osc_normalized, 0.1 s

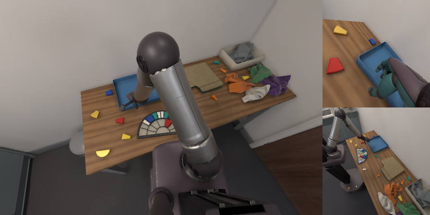R 458 299 75, 0 -1 -100, 82 57 0, 33, tips 15 14 124, 15 80 125, 6 43 75, -10 40 66, -21 39 60. Base. Camera 8 150 804, 49 -4 -87, -7 -100 0

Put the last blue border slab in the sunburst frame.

[0.108, 0.134, -0.001, -0.004, -0.008, -0.054, 0.30, 0.000, 0.000, 0.000, 0.000, 0.000, 0.000, 0.000, 0.000, 0.000, 0.000, 0.000, 0.000, 0.000, 0.000, 0.000, 0.000, 0.000, 0.000]
